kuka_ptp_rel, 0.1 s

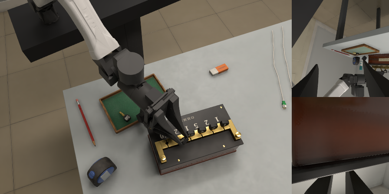R joints 12 50 90 -44 87 0, 705 -149 109, 96 27 -11, -27 96 0, 19. L joints 42 -41 150 20 74 4, 214 92 154, 37 -71 -60, 77 59 -22, 75. Camera 848 -293 648, -46 20 -87, 48 88 -5

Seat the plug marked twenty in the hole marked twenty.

R: PTP_REL {A1 -0.73, A2 -1.19, A3 -0.01, A4 2.87, A5 -2.94, A6 -0.55}
R: GRIP(8.8)
